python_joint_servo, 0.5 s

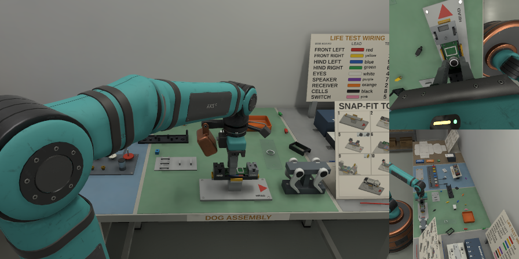R joints 19 -11 117 0 74 -127, 507 -155 93, -1 0 -100, -95 -30 1, 28. Camera -208 -238 616, 84 24 -48, 27 -96 0
arm.servo_j([0.334, -0.187, 2.051, -0.002, 1.283, -2.209])
arm.gripper.move(0.028)

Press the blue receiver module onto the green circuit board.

arm.servo_j([0.291, -0.197, 1.989, 0.003, 1.352, -2.160])
arm.gripper.move(0.034)
